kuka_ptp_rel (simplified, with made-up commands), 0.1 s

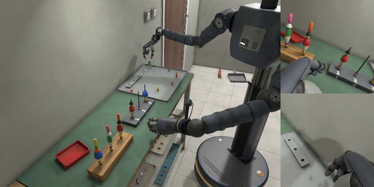R joints -14 47 54 74 73 -76 -20, 355 -676 125, 17 34 -92, 93 -38 3, 19, tips 15 23 125, 15 71 126, 6 43 74, -10 40 66, -22 39 59. L joints 55 15 -57 40 121 -50 -19, 665 14 111, -30 -79 -54, -92 38 -4, 96, tips 15 12 123, 21 -106 124, 4 -106 125, -12 -107 122, -28 -104 102. Torso joints 803. Base. Camera 1077 660 755, -36 -76 -54, -89 46 -5

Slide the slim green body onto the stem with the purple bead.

R: PTP_REL {A1 0.03, A2 0.31, A3 1.12, A4 -3.60, A5 0.03, A6 0.94, A7 -2.21}
R: GRIP(19.6)
